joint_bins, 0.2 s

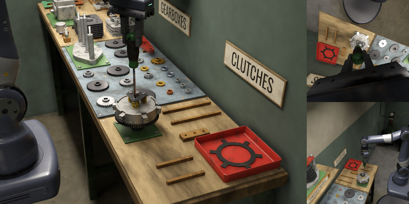R joints -12 12 86 0 83 156, 425 79 310, -1 0 -100, -59 81 0, 31. Torso joints 478. Base. Camera 83 -880 715, 33 79 -51, 92 -39 0

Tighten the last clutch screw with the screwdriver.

128 127 126 128 130 118 49 128 128 128 128
